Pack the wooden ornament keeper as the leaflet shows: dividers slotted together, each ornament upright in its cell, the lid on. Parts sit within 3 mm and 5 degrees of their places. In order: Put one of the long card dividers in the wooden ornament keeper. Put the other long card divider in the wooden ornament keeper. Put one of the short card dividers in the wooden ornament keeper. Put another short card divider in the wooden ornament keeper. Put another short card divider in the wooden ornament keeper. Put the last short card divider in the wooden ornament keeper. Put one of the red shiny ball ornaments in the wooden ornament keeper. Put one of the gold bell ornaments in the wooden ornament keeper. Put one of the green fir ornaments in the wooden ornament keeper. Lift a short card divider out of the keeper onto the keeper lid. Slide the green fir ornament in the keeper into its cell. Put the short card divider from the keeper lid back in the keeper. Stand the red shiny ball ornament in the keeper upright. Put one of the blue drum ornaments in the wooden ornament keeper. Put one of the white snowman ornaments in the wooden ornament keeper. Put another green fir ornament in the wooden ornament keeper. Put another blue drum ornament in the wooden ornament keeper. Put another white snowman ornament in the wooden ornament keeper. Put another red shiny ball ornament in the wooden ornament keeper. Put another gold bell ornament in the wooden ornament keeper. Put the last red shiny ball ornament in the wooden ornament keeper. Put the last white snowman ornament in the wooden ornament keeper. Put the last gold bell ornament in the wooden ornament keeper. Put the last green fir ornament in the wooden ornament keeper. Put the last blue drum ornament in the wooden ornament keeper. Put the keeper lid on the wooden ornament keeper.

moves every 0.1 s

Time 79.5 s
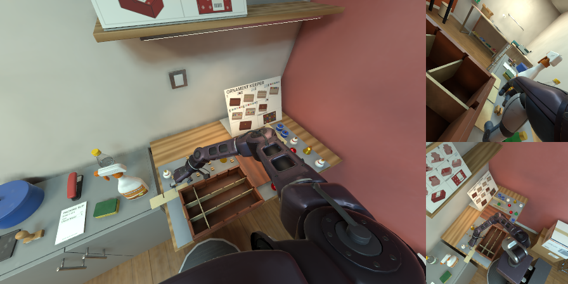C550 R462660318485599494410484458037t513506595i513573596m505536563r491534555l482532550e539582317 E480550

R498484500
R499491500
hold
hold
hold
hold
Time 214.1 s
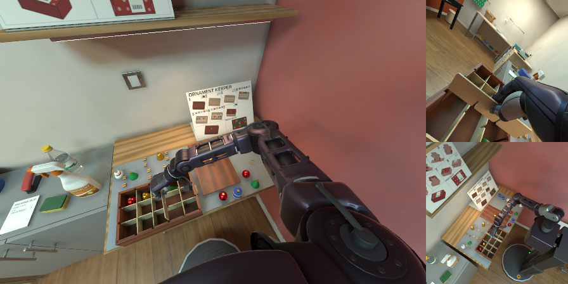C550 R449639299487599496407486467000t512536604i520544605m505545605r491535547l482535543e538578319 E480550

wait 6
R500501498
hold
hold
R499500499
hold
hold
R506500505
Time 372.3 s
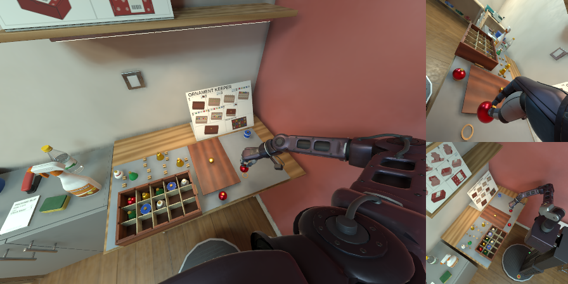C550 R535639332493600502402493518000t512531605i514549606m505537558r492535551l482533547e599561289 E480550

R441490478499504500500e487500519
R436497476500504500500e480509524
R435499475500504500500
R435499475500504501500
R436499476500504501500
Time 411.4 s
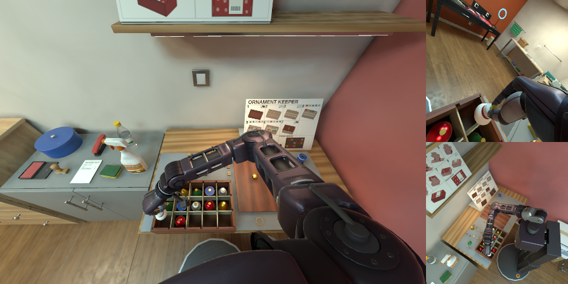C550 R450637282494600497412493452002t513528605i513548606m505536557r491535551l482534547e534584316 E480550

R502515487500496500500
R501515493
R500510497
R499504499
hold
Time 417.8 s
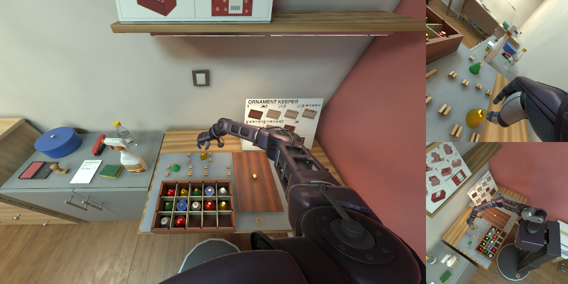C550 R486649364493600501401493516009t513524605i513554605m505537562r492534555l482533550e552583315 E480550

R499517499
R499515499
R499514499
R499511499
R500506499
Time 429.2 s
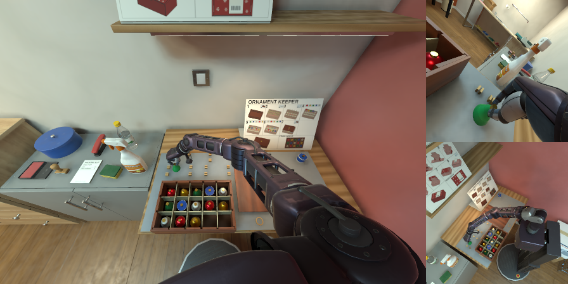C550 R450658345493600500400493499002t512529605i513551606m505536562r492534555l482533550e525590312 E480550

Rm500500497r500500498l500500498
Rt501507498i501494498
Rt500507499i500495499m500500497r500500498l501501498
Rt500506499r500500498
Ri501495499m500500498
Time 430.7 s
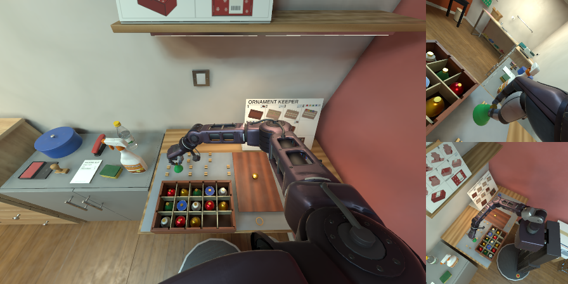C550 R459636332493600500401493490001t513530605i513550606m505537558r492534552l483534547e546577319 E480550

R540498442499486500500
R539500442499486500500
R539501443499487500500
R539501443499487500500
R539501443499487499500
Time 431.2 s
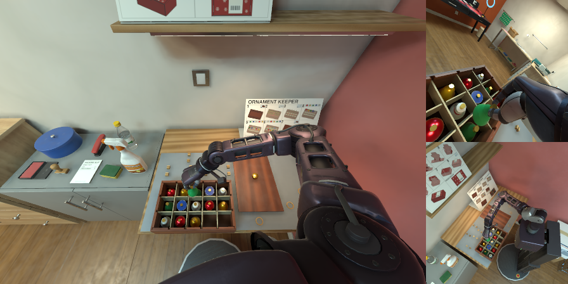C550 R480636302493600498406493465001t513530605i513550606m505537558r492534552l483534547e566576313 E480550

R537500444500487499500e530496485
R534500448499487500500e527495486
R528503458499489500500
R521508469499492499500
R513513480500495499500
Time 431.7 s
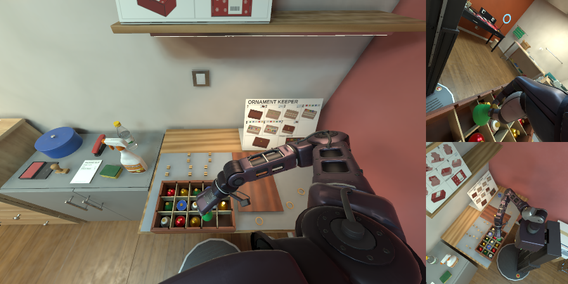C550 R495638281494600497414493450001t513530605i513550606m505537558r492534552l483534547e578575307 E480550

R506516489
R502514496
R500508499
R499502499
hold
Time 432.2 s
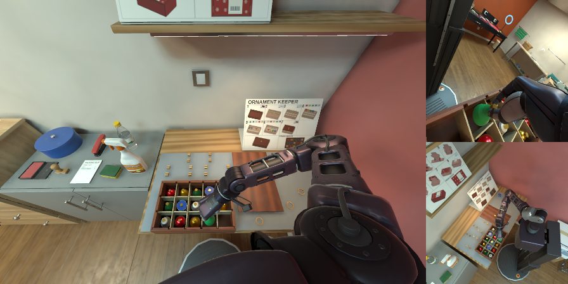C550 R496642280494600497414493449001t513530605i513550606m505537558r492534552l483534547e578578305 E480550

hold
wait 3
R499508500
R499516500
R500523500
R500526500t502505498r500500499l500500499
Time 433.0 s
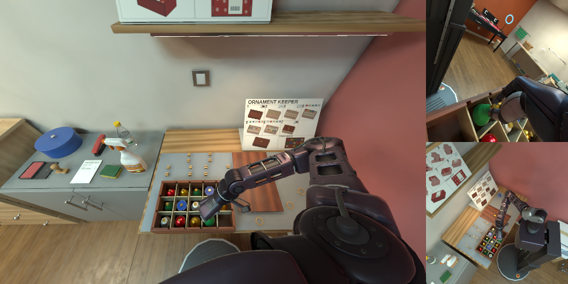C550 R496648280494600496414493449001t513530605i513550606m505537558r492534552l483534547e577580305 E480550

R499524500
R499518499
R499511499
R499507499
hold
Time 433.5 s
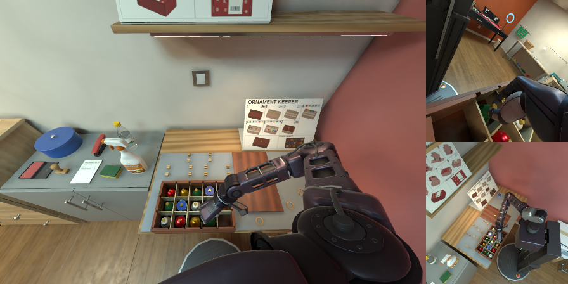C550 R496656280494600496414493449001t514530604i513550606m505537558r492534551l482534546e575584304 E480550

hold
R500500500
Rt499505499
hold
R499500499t500503499i500497499
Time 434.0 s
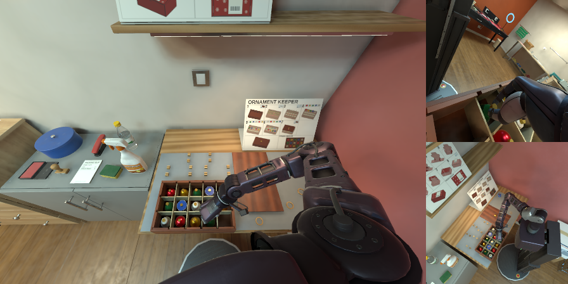C550 R496657280494600497414493449002t513529605i513550606m505537558r492534551l482534546e575584304 E480550

Rt501500500i500501500
Rt501498500i500502500
Rt501496500i500504500
hold
Rt500498500m500500501r500500501l500500501
Rt499499500m500500502r500500502
Rr500500503l500500502
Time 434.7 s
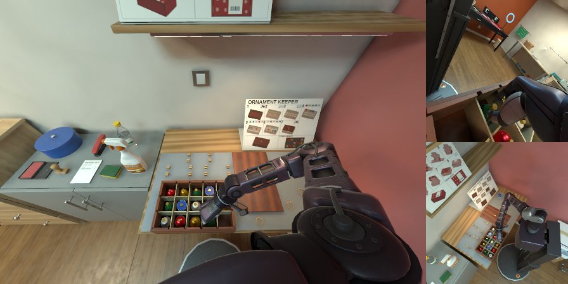C550 R496657280494600497414493449008t514525605i513554606m505537559r492534552l482534547e575584304 E480550

Rm500500502r500500502
Rm500500502r500500502
Rl500500501
Rm500500502l500500501
Rr500500501l500500501
hold
Re504506493
Rl500499501e508514485
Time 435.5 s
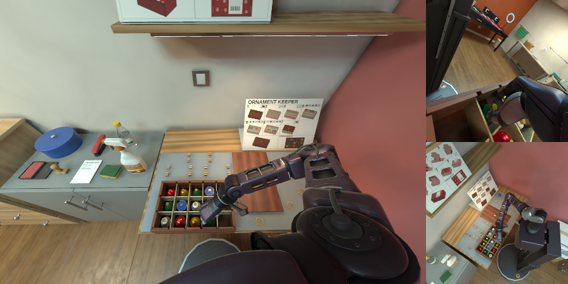C550 R496657280494600496414493449008t513525605i513555606m506536562r492534555l482533549e576585303 E480550

Re510519479
Re510520476
Re508520476
Re506520475
Re504520474
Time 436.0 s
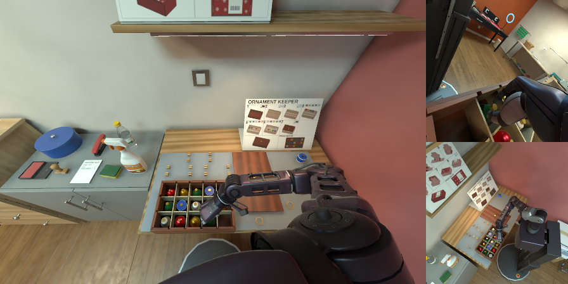C550 R496656280494600496414493449008t513525605i513554606m506536562r492534555l482533550e580595292 E480550

Re502520473
Re500521472
Re498522471
R498500500500500500500e495522470
Re492523468
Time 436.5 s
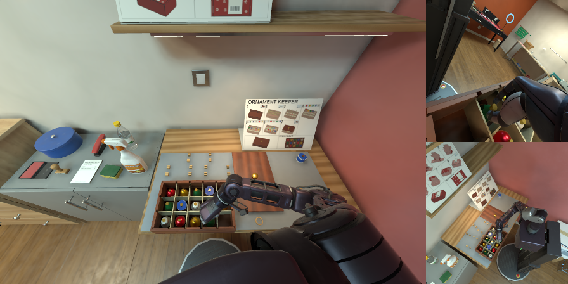C550 R496656280494600496415493449008t513525605i513554606m506536562r492534555l482533550e579606277 E480550

Re489523466
R500497499t499499500i499500500e491517473
R500489500e498504492
R503478502e507492510
R511469509e515483516
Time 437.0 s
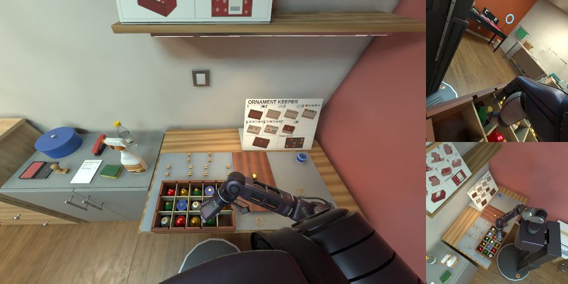C550 R497650281494600496415493449009t513524605i512555606m506536562r492534555l482533550e578611270 E480550

R522468517500503499500
R535478525500509500500
R545490532499514500500
R551497536499515500500
R553499538500514500500
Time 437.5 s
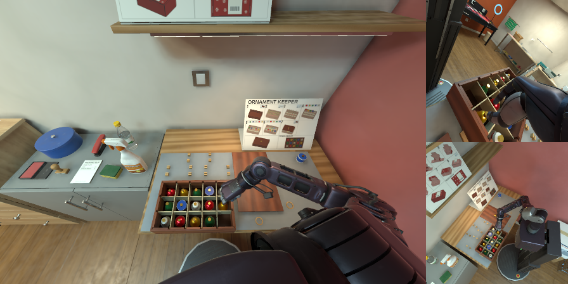C550 R518643295493600497407493465009t512524605i512555606m506536562r492534555l482533550e594594272 E480550

R552500538501513500500e527463493
R553501539500514499500e520468494
R553500538500514499500e515474495
R554500538500513499500
R554500536501513499500
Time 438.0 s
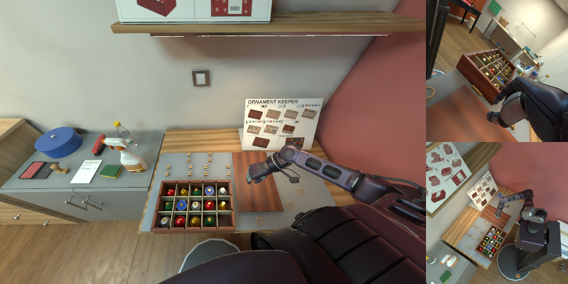C550 R545643315493600498401493488009t512524605i512555606m506536562r492534555l482533550e603579269 E480550

R552500534500514499500
R551500533500516499500
R548501530500520499500
R545501527500526499500
R541501523500530499500
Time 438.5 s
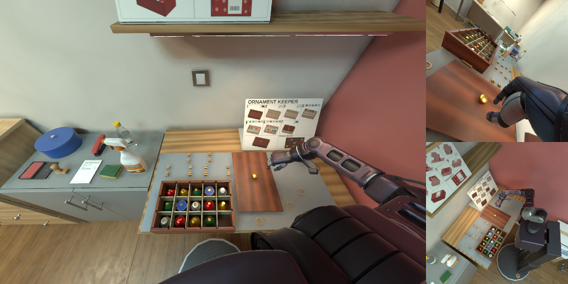C550 R570642330493600501403493523009t512524605i512555606m506536562r492534555l482533550e605577267 E480550

R540501522500532499500e503498491
R540501522500533499500e502499493
R540501521500532499500e502498495
R539501520500532500500e502497498
R539500520500533500500e502495499
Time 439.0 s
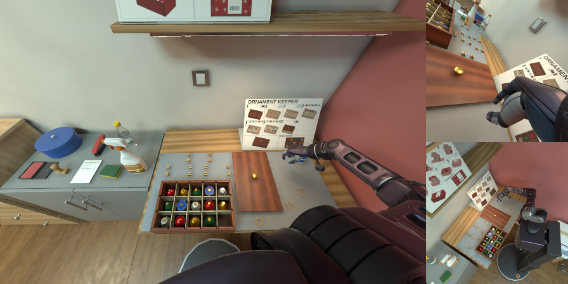C550 R589642341494600504426493567009t512524605i512555606m506536562r492534555l482533550e606576264 E480550

R538500520500533499500e501496502
R538501519500533499500e500496504
R538501519500533499500e500492510
R538501520500533500500e499489515
R536501519500533500500
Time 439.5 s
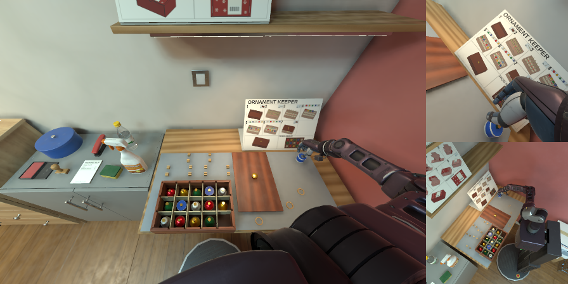C550 R611643352497600506480493598009t512524605i512555606m506536562r492534555l482533550e606572268 E480550

R532501517500531499500
R528503514500528499500
R523507511500521499500
R516514508500513499500
R507519504
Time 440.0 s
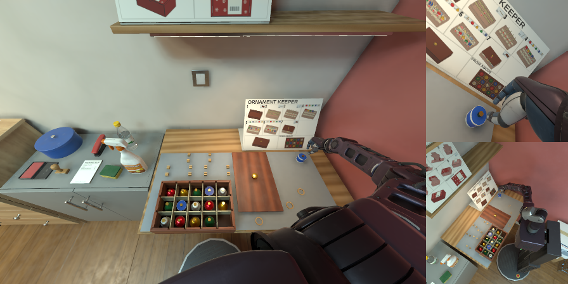C550 R623645358501600507515493599009t512524605i512555606m506536562r492534555l482533550e604572275 E480550

R501518502
hold
R498503499
hold
hold
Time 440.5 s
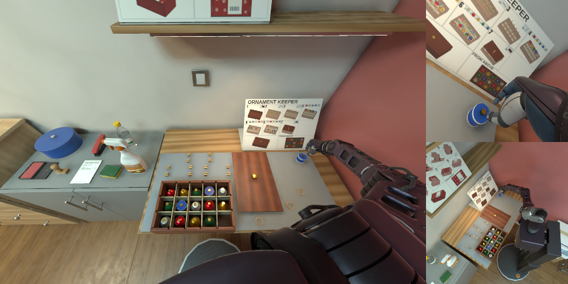C550 R624650358501600507516493598009t512524605i512555606m506536562r492534555l482533550e601578277 E480550

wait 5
R497498500
hold
hold
R498499499
hold
hold
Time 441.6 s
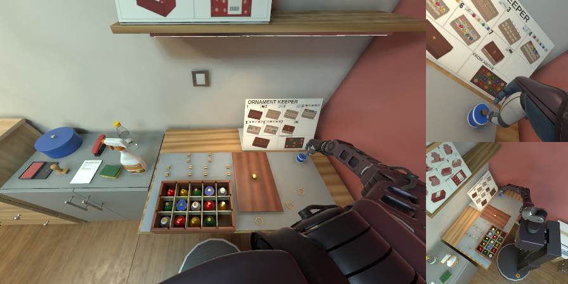C550 R624650358501600507516493598009t512524605i512555606m506536562r492534555l482533550e601577277 E480550

R499506500
R499514500
R498517500
R498515500
R499513500
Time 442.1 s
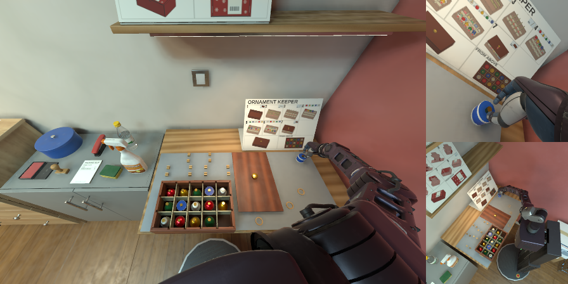C550 R624656359501600507516493598009t512524605i512555606m506536562r492534555l482533550e597584278 E480550

R499511500
R498506499
R498502499
hold
hold
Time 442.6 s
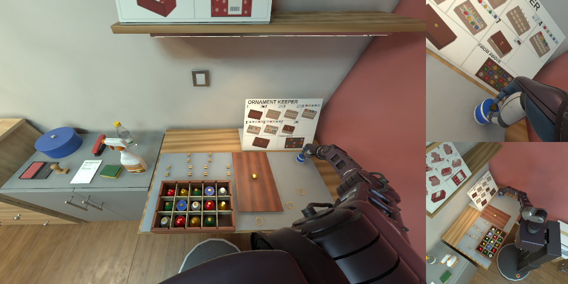C550 R624659359501600507516493598009t513525604i512555606m506536562r492534555l482533550e594587280 E480550

Rt500505500i501494500
hold
Rt500505500i501493500
Rt500505500i500499499
Rt500505500
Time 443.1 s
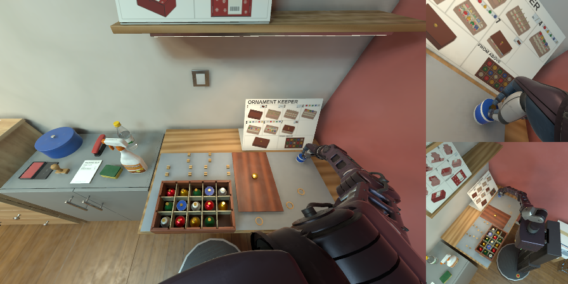C550 R624659359501600507516493598002t513529605i513551606m506537562r492534555l482533550e594587280 E480550

Rt500502499i501494498
Rt500503498i501490498m500500498r500500499l501501499
Rm500500497r500500497l501500498
Rt500504498i501492498
Rt501505499m500500498l500500498
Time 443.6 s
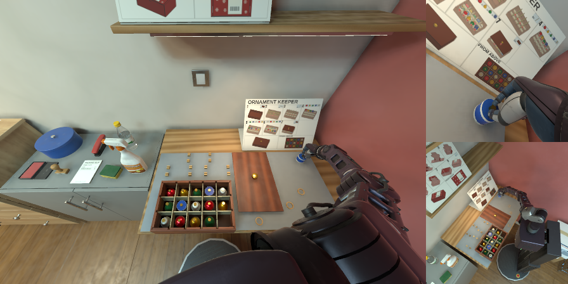C550 R624659359501600507516493598002t512528604i513549606m506537560r492534553l483533548e594587280 E480550

Ri501494499m500500498r500501498
hold
R499495499
R499486499
R498472498501500500500
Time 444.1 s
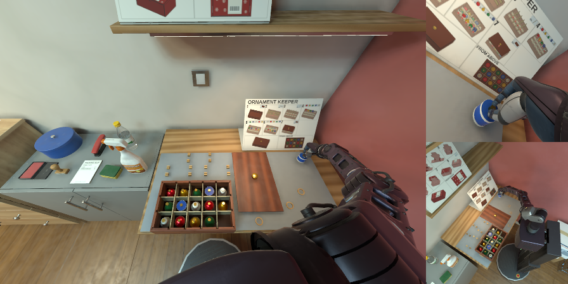C550 R624656359501600507516493598002t513528605i513549606m506537558r492535551l482533547e596585279 E480550

R496459497
R491455494
R484461491500497500500e519436500
R479474489499493500500e510442507
R482487492499489500500e503469506
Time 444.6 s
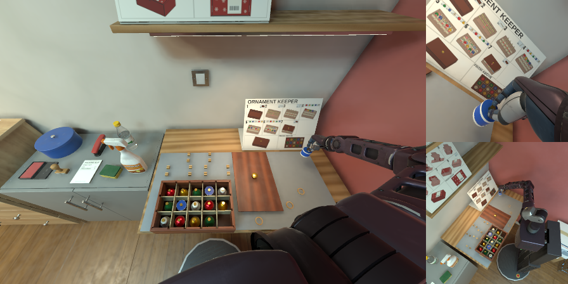C550 R620639356501600507512493599002t513528605i513549606m506537558r492535551l482533547e606558277 E480550

R487494495500487501500e503497496
R491496496500486501500
R493495494500484500500
R486495491500478500500
R478496486500472500500
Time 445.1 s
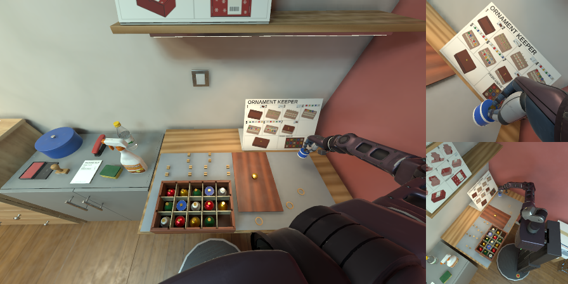C550 R613638353499600507479493598002t513528605i513549606m506537558r492535551l482533547e607562272 E480550

R472497483500468500500
R470498482500467500500
R468499481500467501500e498514494
R467500481500467501500e498508500
R467499481500467500500e498505502
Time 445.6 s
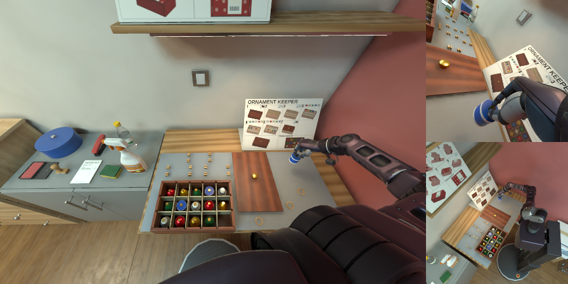C550 R600637345495600506434492575002t513528605i513549606m506537558r492535551l482533547e607570266 E480550

R468499481500467500500e498503506
R468499481499467500500
R467500480499467500500
R467500480499467500500e497497512
R467499479499467500500e497495513
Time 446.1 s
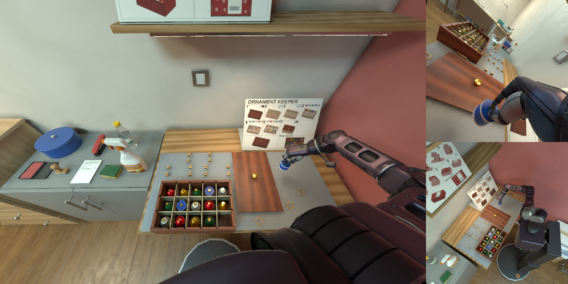C550 R583637334493600502403493522002t513528605i513549606m506537558r492535551l482533547e606571269 E480550

R467499479500467500500e497496512
R466499478500468500500e497497512
R464499476499471500500e497498509
R462499473499475500500e498499505
R456500468499480500500e500499501
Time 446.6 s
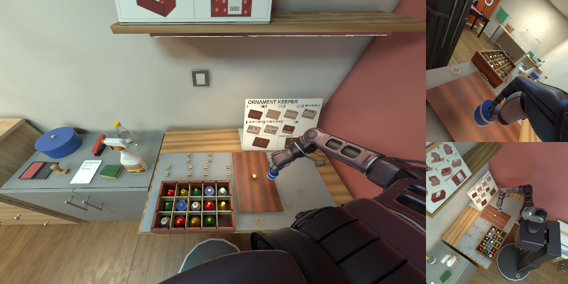C550 R567637324493600498403493476002t513528605i513549606m506537558r492535551l482533547e605569274 E480550

R450500463500482500500
R446499460500483500500
R446499459500484501500
R446500458499484501500
R446500458499484501500
